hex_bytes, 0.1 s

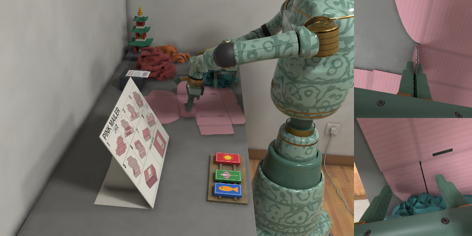R 253 831 1756, 0 100 0, -100 0 -3, 76. L 66 810 1478, -17 98 -2, -8 1 100, 2. Base. Camera 1659, 1 50 86, 100 -2 0

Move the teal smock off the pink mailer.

78C8158048008008004F1800800800800800800FFF800800800
